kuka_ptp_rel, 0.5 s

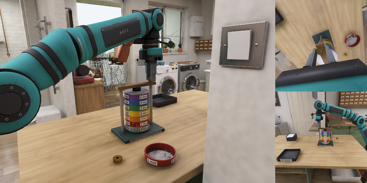R joints 3 34 40 0 106 -153, 948 -43 223, 0 0 -100, -50 -87 0, 29. Base. Camera 324 -435 342, 78 58 -23, 59 -81 -2

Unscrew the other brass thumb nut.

PTP_REL {A1 -0.03, A2 0.18, A3 -0.22, A4 -0.13, A5 0.08, A6 46.25}
GRIP(43.8)
